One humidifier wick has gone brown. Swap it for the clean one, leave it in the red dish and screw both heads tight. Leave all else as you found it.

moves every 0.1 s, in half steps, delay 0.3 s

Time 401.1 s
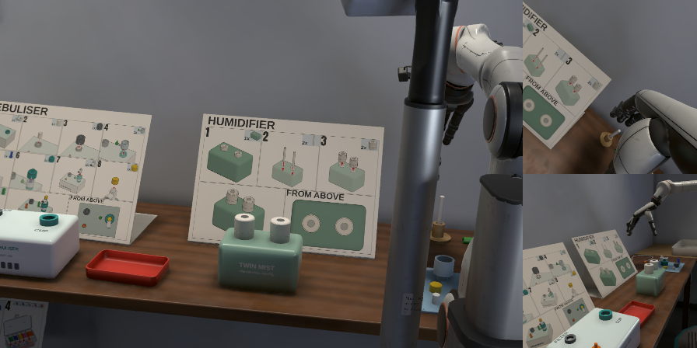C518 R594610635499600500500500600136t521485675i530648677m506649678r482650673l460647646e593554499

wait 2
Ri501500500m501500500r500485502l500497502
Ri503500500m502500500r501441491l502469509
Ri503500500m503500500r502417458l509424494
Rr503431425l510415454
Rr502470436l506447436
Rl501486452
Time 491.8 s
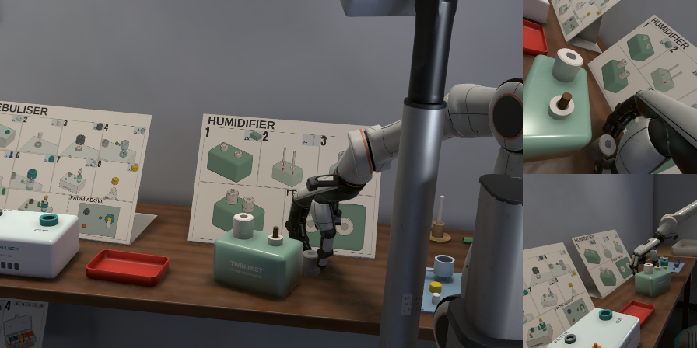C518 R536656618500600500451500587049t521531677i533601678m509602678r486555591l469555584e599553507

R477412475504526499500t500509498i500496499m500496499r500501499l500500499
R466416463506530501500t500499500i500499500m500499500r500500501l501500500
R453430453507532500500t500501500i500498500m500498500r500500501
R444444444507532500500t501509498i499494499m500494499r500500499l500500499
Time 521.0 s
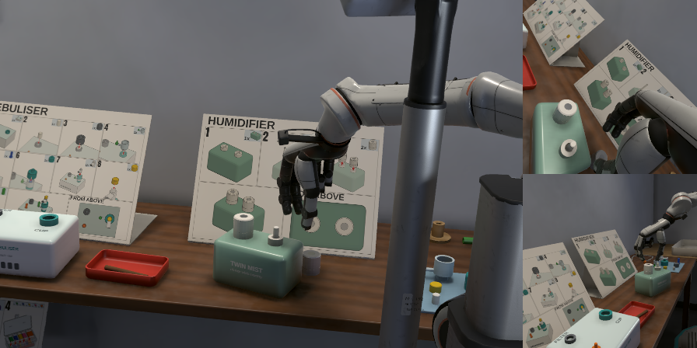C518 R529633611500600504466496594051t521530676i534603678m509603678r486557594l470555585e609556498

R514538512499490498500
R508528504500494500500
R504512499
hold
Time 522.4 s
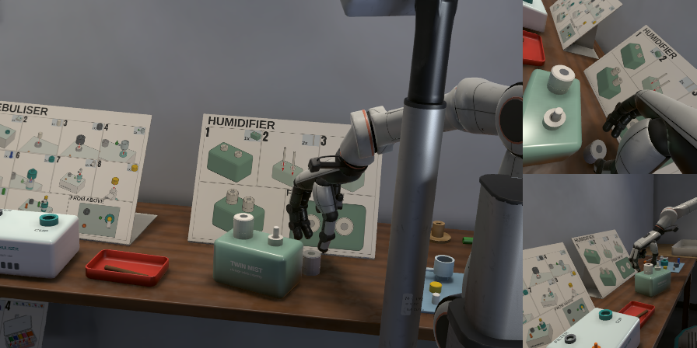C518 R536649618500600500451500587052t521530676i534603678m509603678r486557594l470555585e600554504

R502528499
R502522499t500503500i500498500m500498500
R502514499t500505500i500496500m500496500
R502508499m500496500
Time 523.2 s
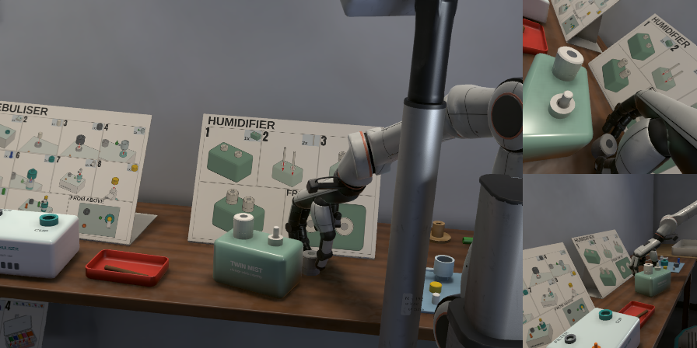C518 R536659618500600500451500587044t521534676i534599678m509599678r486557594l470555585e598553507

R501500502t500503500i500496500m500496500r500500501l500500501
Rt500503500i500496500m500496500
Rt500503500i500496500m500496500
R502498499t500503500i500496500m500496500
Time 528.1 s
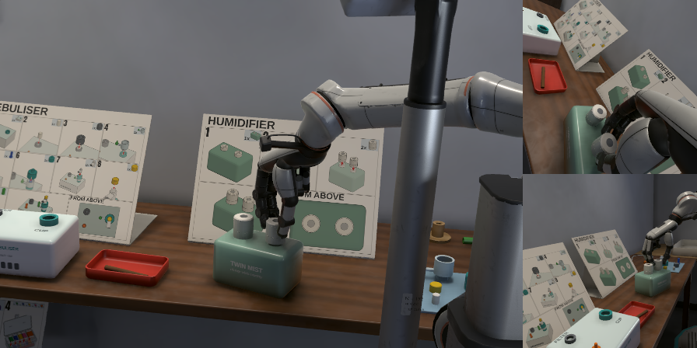C518 R516634598500600500458500591030t522541676i534592678m509592678r485561579l469560572e610555501

R500500500500536500500t503536487i497482494m499482492
R499500498500554500500t503537487i497481494m499482492
R499500498500568500500r500501499
R500500500500580500500m499481492
R498500501499592498500
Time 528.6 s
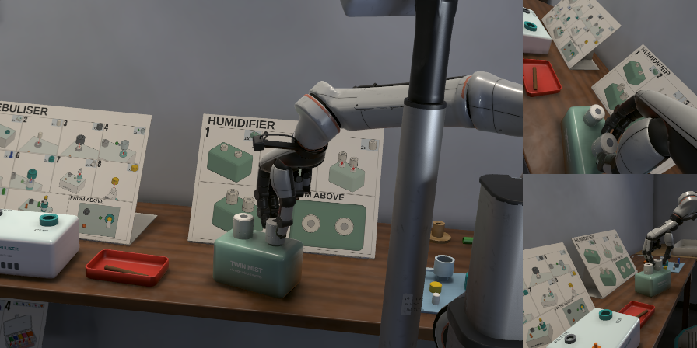C518 R516634598500600500470500596029t522541676i534592678m509592677r486561580l469559573e610555503

R498500501499596498500
R498500501499598498500
R500500503499594498500
R500500503498596497500
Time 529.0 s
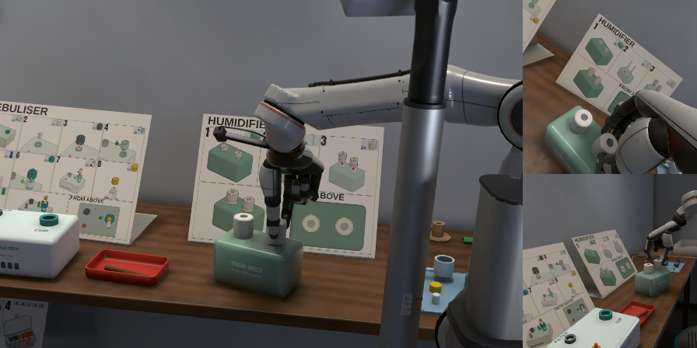C518 R516634598499600500529500596029t521541676i534592677m508591677r486561580l469559572e600553513

R500500503497596500500
R502500503497596500500
R501500502499586498500
R500502503499572498500t504530490i498486496m500486494
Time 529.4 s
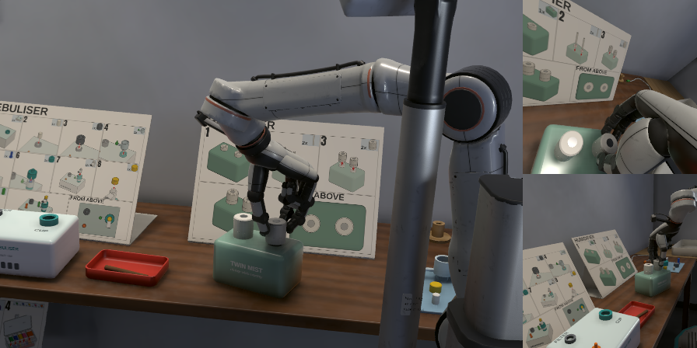C518 R516634598499600501586500551029t521541676i534592677m508591677r486561580l469559572e578555525

R501500502498546501500t501512497i499494499m500494498
R501500502498520501500t500499500i500501500m500501500
R501500502500508500500t500498500
R501500502500504500500t501498500i500502500m500501500
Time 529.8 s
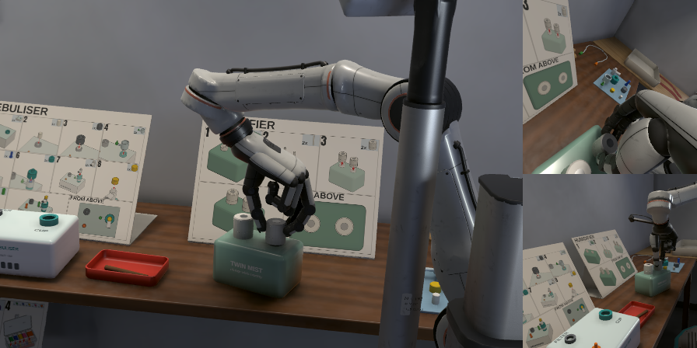C518 R515634598500600501599500489029t521541676i534591678m508591677r486561580l469559572e565560537

Rt501498500i500502500m500501500
R502500499498496501500t501495500i500505500m500504500r500499501l500499501
R504490499500490500500t500495500i500505500m500506500r500496504l500499504
R507478500500482500500m501506500r500497509l500498504
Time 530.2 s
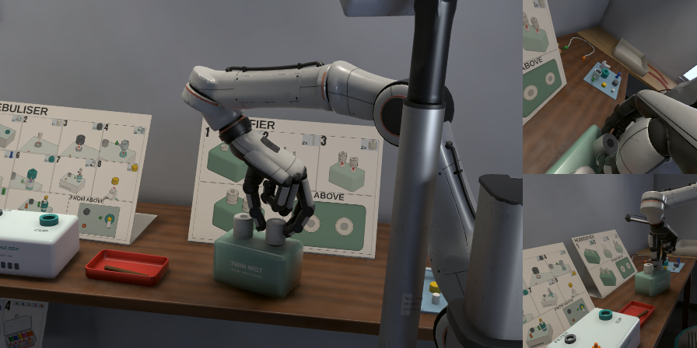C518 R515634599500600501598500478034t520539676i534594678m508594678r486561580l469559572e564561539

R506480498500464500500m501502500r500500507l501498508
R502490499500444500500r500499504l501499505
R502496499500428500500r500500503l501500504
R502496499500418500500r500500503l501500502
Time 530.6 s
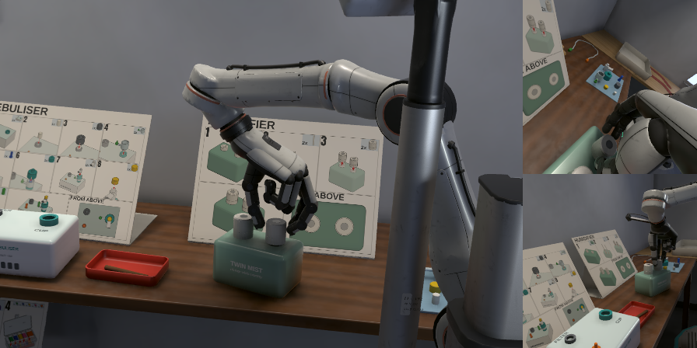C518 R516632599500600500599500486045t521534676i534599678m508600678r486558584l469558576e565560537

R502494499502412499500r500500503l500500502
R499494498503408500500r500500503l500500502
R499496498501408502500
R500498497501410502500r500499502l501499501
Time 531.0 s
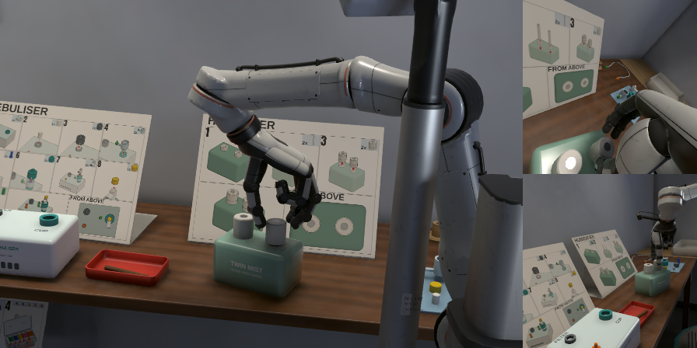C518 R516631599500600499593500536045t521533676i534599678m509600678r486558590l470556582e574556528

R502500499501410502500l501499501
R503500498501410502500
R503500498501414504500
R503500498501422504500t500501500i500498500m500498500
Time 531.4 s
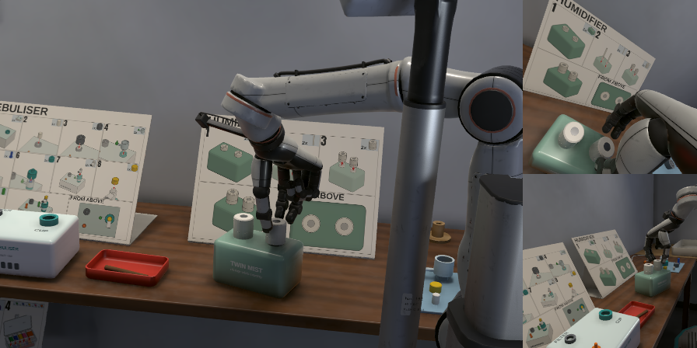C518 R516631599501600499548500588045t521533676i534599678m509600678r486557593l469556584e592553517

R502500499502438503500t500504500i500495500m500495500
R502502499502454503500
R503506500501470504500t500503500i500495500m500495500
R503508500501482504500t500498500i500495500m500495500
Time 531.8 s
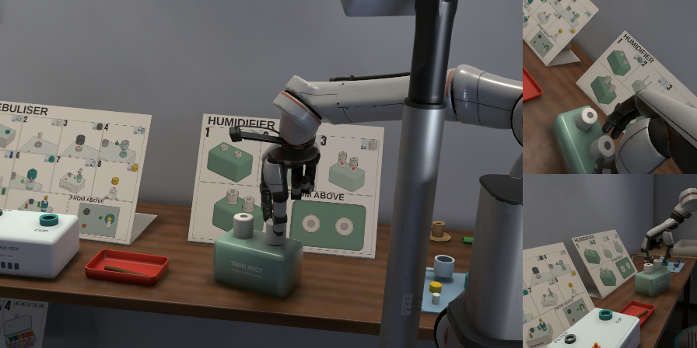C518 R516632599502600499484501599045t521533676i534599678m509599678r486557594l470555584e607554506

R503506500i500495500m500495500
R503502500501504502500i500495500m500499500
R502500499500508500500t501504499i499498499m500498499
R502500499500508500500t502520496i498492497m500491497r500501497l500501498
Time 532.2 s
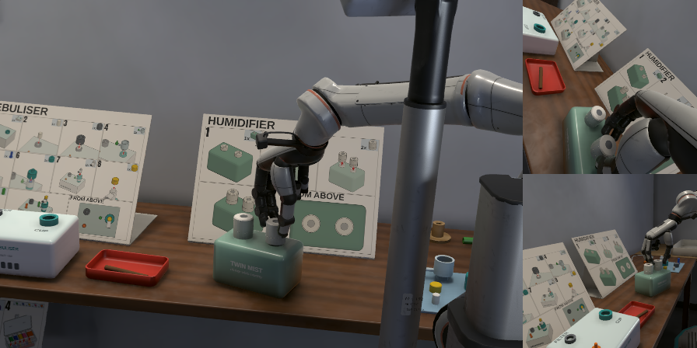C518 R515633599501600500459500591036t521536676i534592678m509593678r486557594l470555584e609555502

R502500499500518500500t503533491i497485495m499485494r500500496l501500496
R503500500500534500500t504537488i497482494m499482492r500500496l501501496
R503500500500554500500r500500496l501501496
R503500500500570500500t504537487i497480493m499481492r500500496l501501496
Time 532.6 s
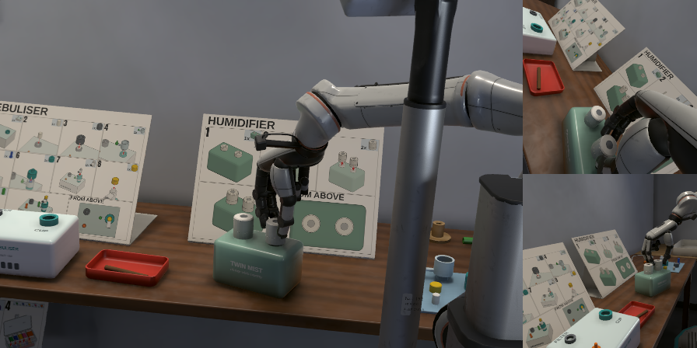C518 R515634599500600500463500593032t521537676i534590678m509591678r486557593l470556584e609555502

R501500502500582500500r500501496
R501498502499592498500r500501496l500501497
R501498502499592498500r499501496l500501497
R501500502499592498500
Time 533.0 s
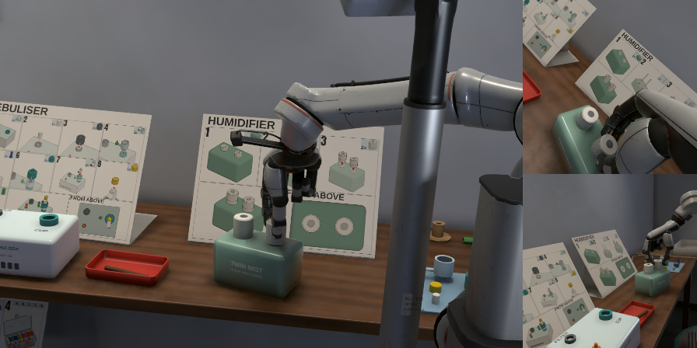C518 R516634599499600500501500600029t521539676i534589677m509590677r486557587l470557578e606554508

R503500500499592498500i497481494r499501497l500501497
R503500500498594497500
R504500502496594498500
R503500500497590500500r500502498l500501499
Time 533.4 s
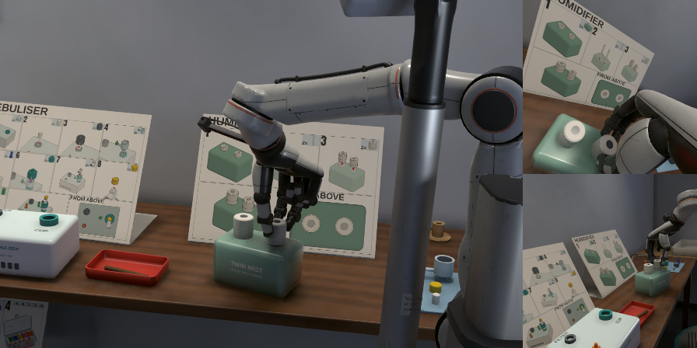C518 R516634599498600501565500576029t521539676i534589677m508590677r486558583l470558575e588553519

R503500500497582500500
R503500500497568500500t503530491i497485495m500486495r500501499
R503500500497544500500t501512497i499494498m500494498r500499501l500499500
R503500500497518500500t500499500i500501500m500500499
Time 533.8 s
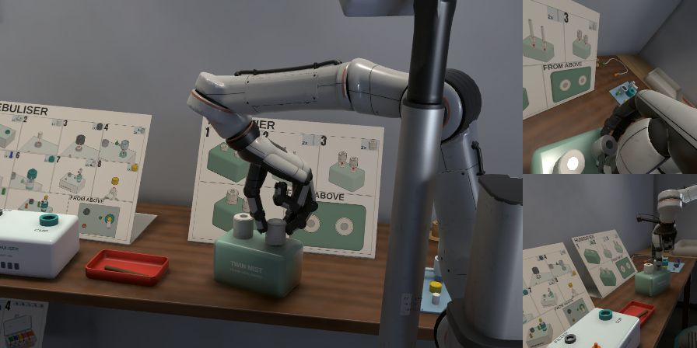C518 R516634599499600501599500515029t521539676i534588678m508589677r486559580l469559573e570557531

R503500500498508501500t501499500m500501500
Rt501499500i500502500m500501500
Rt501499500i500502500m500502500l501500500
R502498499500496500500t501496500i500507500m500505500r500500502l501500502
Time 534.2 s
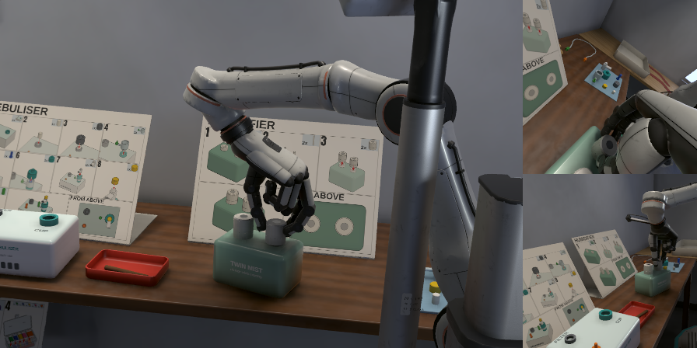C518 R516634599500600500598500480031t519537676i534589678m508590678r486559580l468559572e565561538

R502490499500490500500t501494500i500509500m500508500r500500505l501498505
R502482499500482500500t501497500r500499505
R502484499500464500500t501500500i499503500m501503500r500499509l501498507
R502492499500446500500t501502500
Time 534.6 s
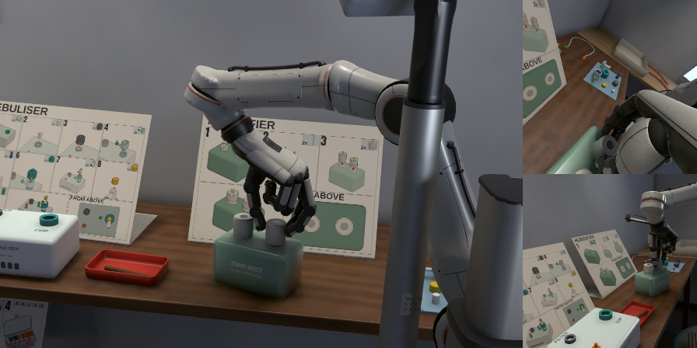C518 R516634599500600500598500479037t520535676i534592678m508594678r486559581l469559573e565561538

R502496499500428500500r500500506l501499505
R500496500500416500500
R499494498500410500500l500500502
R500494497503410500500
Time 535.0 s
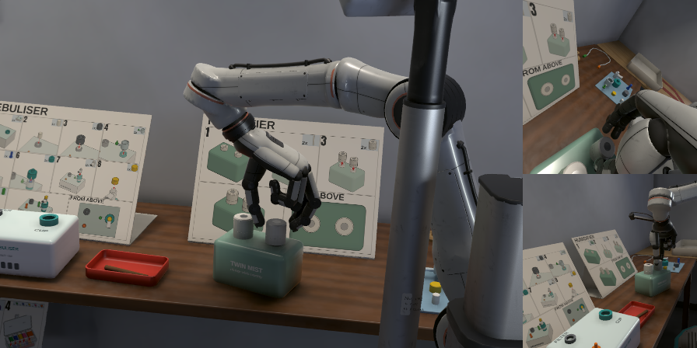C518 R516632599500600500600500506046t521532676i534599678m509600678r486557591l470556581e568558534

R500496497501408502500l500500501
R500498497501410502500
R502500499501410502500r500500501
R503502498501410502500
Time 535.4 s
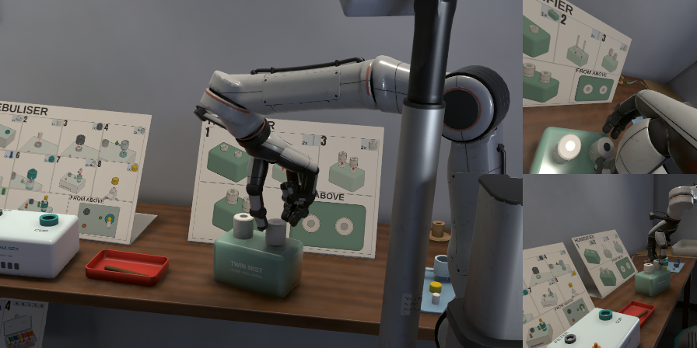C518 R516631599501600499575500566045t521533676i533599678m509600678r486558593l470556584e583554522

R503502498502414503500
R503502498501422504500t500501500i500498500m500498500
R503500498501438504500t500504500i500496500m500496500
R503500500502454503500i500496500m500496500
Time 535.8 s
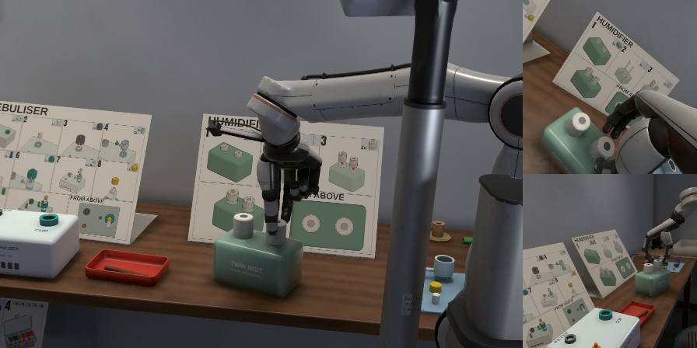C518 R516632599502600499515501599045t521533676i533599678m509600678r486558594l470555584e601553511

R503504500502470503500t500503500i500496500m500496500
R503510500501484504500t500503500i500496500m500496500
R503508500500492503500t500498500i500496500m500496500
Ri500496500m500496500
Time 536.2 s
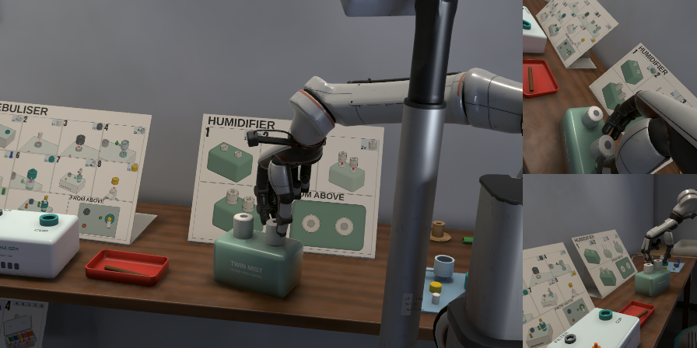C518 R516632599502600500466501594039t522536676i533596678m509596678r486558594l470555584e609555503

Ri500495500m500501500
Rt500506499i500498499m500498499r500500499
Rt501522495i499492497m499491496r500500496l501501497
Rt503535490i498485495m499484494l501501496
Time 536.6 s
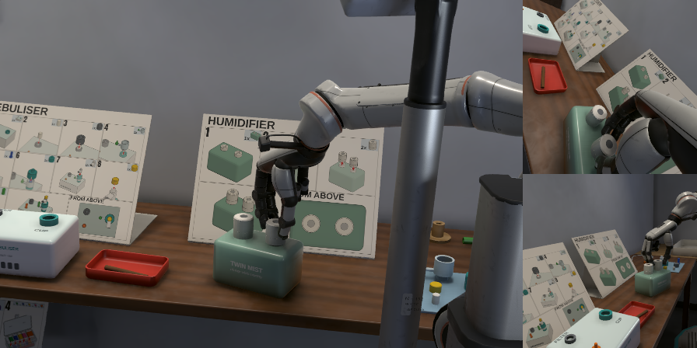C518 R516634599500600500458500591036t522535676i534592678m509592678r486558594l470555584e609555502

R502498499500504500500t503533490i497484495r500500496
R500498500500518500500t502525493i498487496m500489496r500500496l501501496
R500498500500536500500t502526492m500488495r500500496
R501498502500554500500t503526492r499500496l500501497
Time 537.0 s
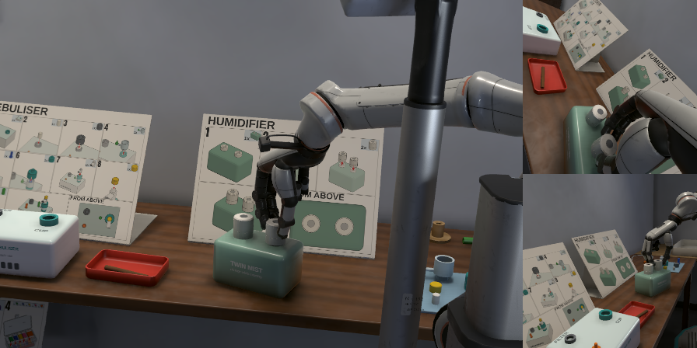C518 R516634599500600500459500591030t522539676i534590678m509590677r486558590l470556581e610555502

R501498502500568500500t504532490i497484495m499485494r499501496l500500497
R501498502502582499500t505536488i497482494m499483493r500501496l500501497
R501498502502592499500r500501496l500501497
R502498503499596498500r500501497l500501497
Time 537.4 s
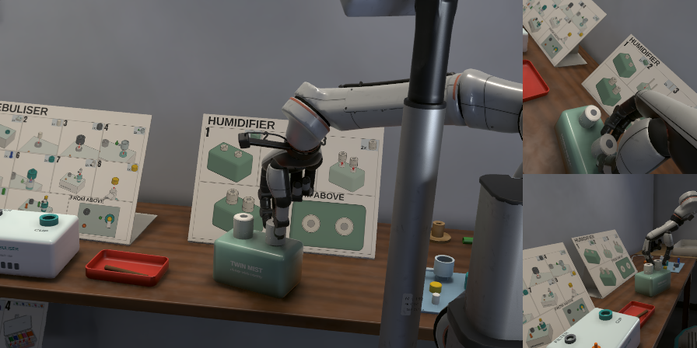C518 R516634599499600500490500599030t521539676i534590678m509591677r486558586l470557577e608554505

R502498503499598498500r499502497l500501498
R502498503499598498500
R504498502499594498500
R504498502499596498500
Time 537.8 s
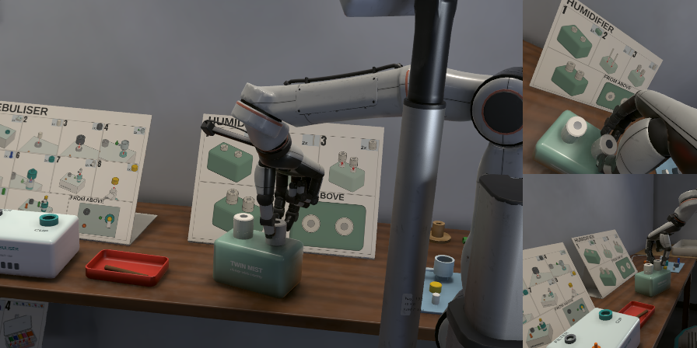C518 R516634599499600500557501582030t521539676i534589677m509590677r486559581l469559573e594553516

R504500502499596498500
R504500502499584498500
R503500500497568500500t504528491i497488496m499488495r500501499
R503500500497542500500t502510498i499496499m500496499
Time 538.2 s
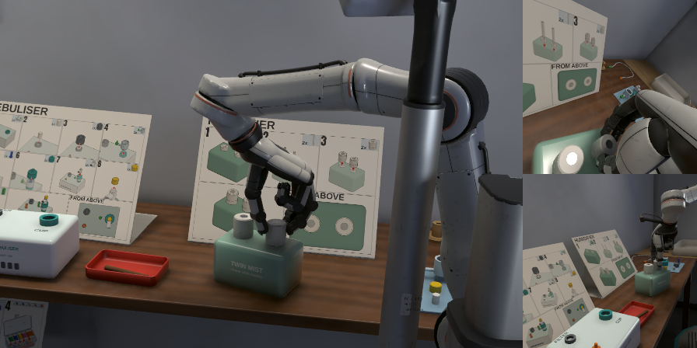C518 R516634599499600501597501523029t520539676i534589677m509590677r485560580l469559573e574556528

R504498502499520498500t500499500i500501500m500501500r500499500
R503498500499508498500t501499500r500499500
R503500500500504500500t501499500i500502500m500501500
R503500500500500500500t501499500i500502500m500502500
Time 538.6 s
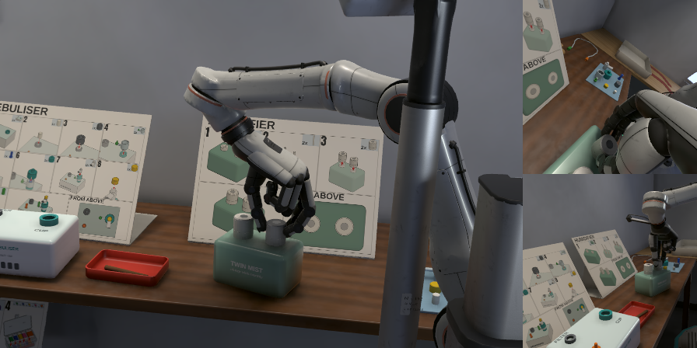C518 R516634599500600501598500481031t520538676i534590678m509591677r486560579l469559572e565560537

R503498500500496500500t501495500i500507500m500506500r500500502l500499502
R502490499498490501500i500507500m500508500r500497504
R500482497498480501500t501497500i500506500m500505500r500498508l501497507
R502484499500462500500t501501500r500499506l501499504
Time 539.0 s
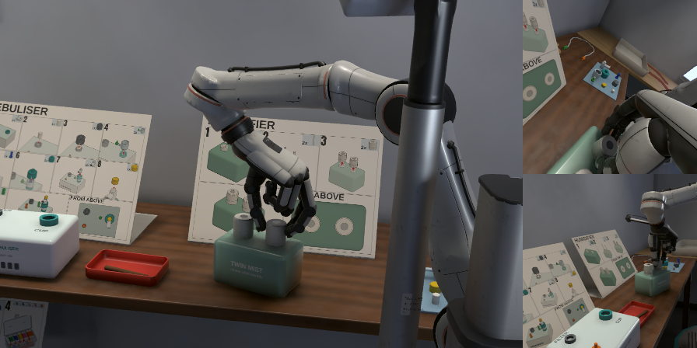C518 R516634599500600501598500479036t520535676i534592678m509593677r486559580l469559573e565561538

R502492499502444499500r500500504l502497505
R500496497500428500500r500500503l501498504
R500496497500416500500r500500503l501498504
R502494499500410500500r500500503
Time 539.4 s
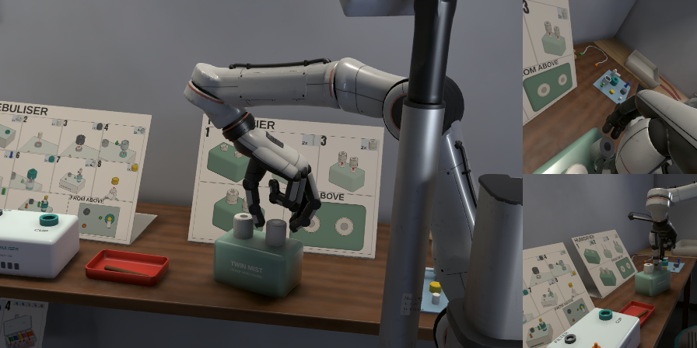C518 R516632599500600500600500501046t521532676i534599678m509599677r486557588l469557578e567559535

R500494500501410502500r500500503l500501502
R499496498501408502500r500500503
R500498497503410500500l500501502
R502500496501410502500
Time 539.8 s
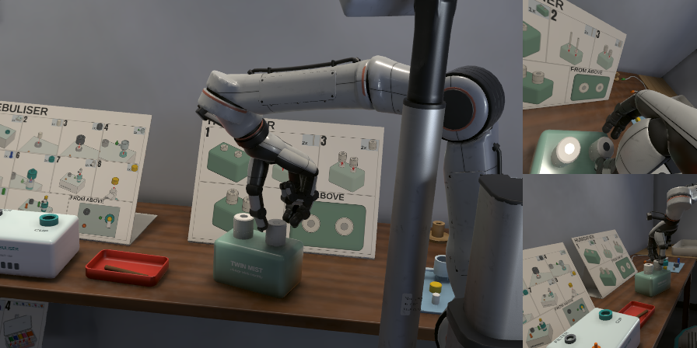C518 R516631599501600499579500561045t521533676i534599678m509599677r486557591l470554583e579554525

R503502498501410502500
R503502498502416503500
R503502498501424504500t500502500i500498500m500498500
R502502499501438504500t500505500i500496500m500496500
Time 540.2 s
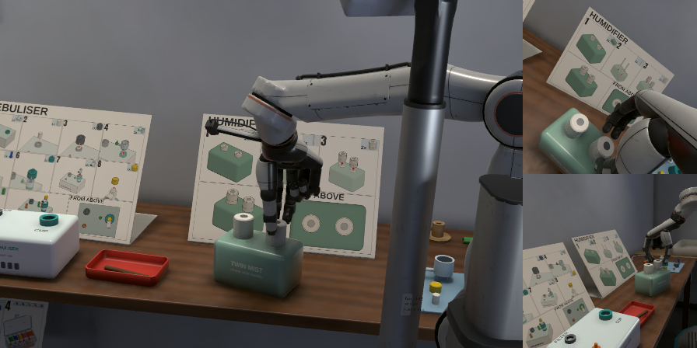C518 R516632599502600499522501598045t521533676i534599678m509599677r486557594l470555585e598553514

R503502500502456503500
R503506500502472503500t500504500i500496500m500496500
R503508500501484504500t500499500i500496500m500496500
R503506500500496503500i500496500m500496500
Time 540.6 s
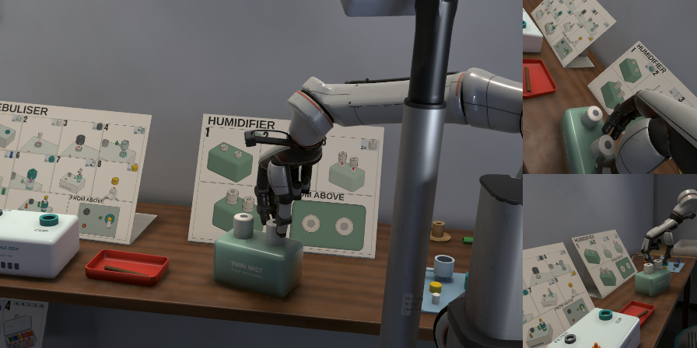C518 R516633599502600500469501595039t521536676i534596678m509597677r486557594l470555585e608555504

R503502500501504502500i500496500m500496500
R502500499500506500500i500496500m500501500
R502500499500508500500t500506499i499498499m500498499l500500499
R502500499500520500500t502521495i498492497m499491496r500501496l501501497
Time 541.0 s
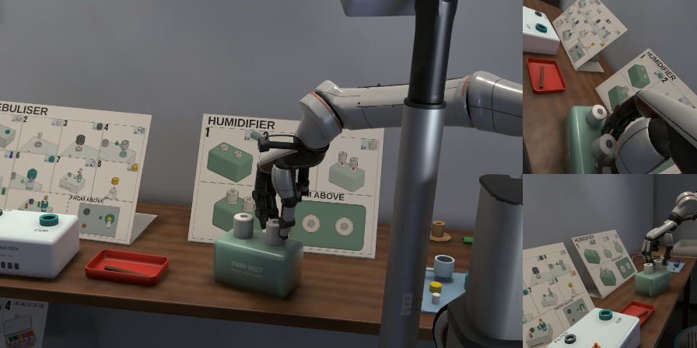C518 R516634599500600500460500592035t521536677i534592678m509593678r486557594l470555585e610555502

R502500499500536500500t503534489i497485495m499484494r500500496l501501496
R503498500500556500500t503533489i497483495m499484494r500500496l501501496
R501498502500572500500t504536488i497482494m500483493r500500496l501501496
R501498502500586500500t504535488i497481494r500500496
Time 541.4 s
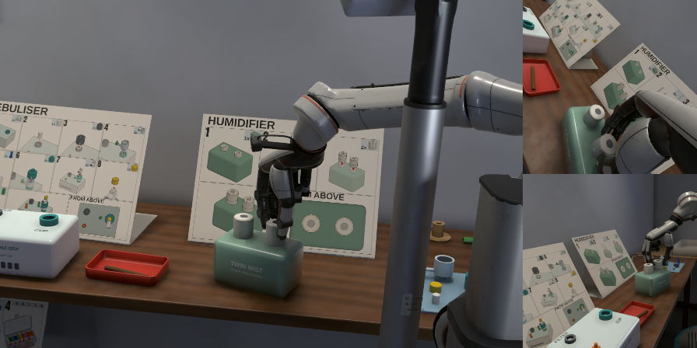C518 R516634599500600500472500596031t521539676i534591677m509591677r486557592l470556583e609555503

R501498502499590498500r500501496l500501497
R501498502499592498500i497482494r500501496l500500497
R502498503499592498500
R504498502499592498500r499501496l500501497
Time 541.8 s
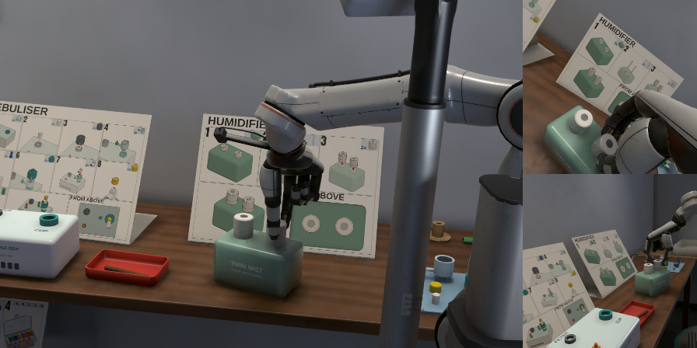C518 R516634599499600500528500596029t521540676i534590677m509591677r486557587l470557578e602553511

R504498502498594497500
R504498502496594498500
R504498502497590500500t504536487r500502498l500501498
R506500501499580498500
